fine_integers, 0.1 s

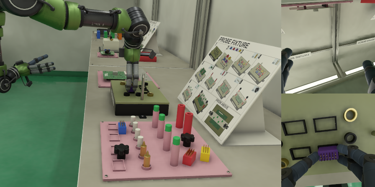R 490 11 68, 1 -1 -100, -2 -100 1, 31, tips 0 -24 145, 12 24 146, -12 24 146. L 148 365 79, 91 27 31, -32 94 13, 126, tips 0 75 145, 12 -74 147, -12 -74 147. Base. Camera 355 -961 325, 17 94 -28, 99 -16 6
48960,1103,6837,31354,-241,173,3071,0,-2377,14498,1151,2417,14634,-1152,2392,14618,14784,36522,7898,-941,12655,3732,12610,0,7513,14546,1151,-7404,14655,-1152,-7404,14655,0,0,0

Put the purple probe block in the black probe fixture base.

48930,1143,6285,31357,-236,167,1571,0,-1046,14059,1152,1361,14357,-1152,1344,14368,14790,36510,7902,-936,12653,3736,12610,0,7519,14543,1152,-7410,14652,-1151,-7410,14652,3,0,1
